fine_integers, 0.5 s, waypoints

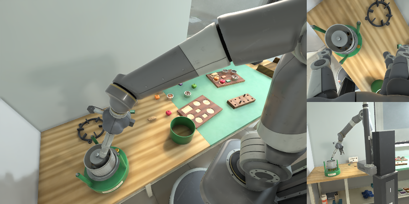R 539 251 251, 33 20 -92, 53 -85 0, 152, tips 0 -91 176, 30 119 162, 0 90 178, -30 119 162. Camera 184 353 767, 48 -50 -72, -74 -67 -4
53913,25149,25069,-28656,-8200,-5748,15230,0,-9119,17628,3034,11916,16181,0,8981,17829,-3034,11916,16181

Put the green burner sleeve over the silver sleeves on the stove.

48706,6472,25372,-29736,-8333,-2400,15224,0,-9158,17611,3034,12117,15962,0,8968,17838,-3034,12118,15962
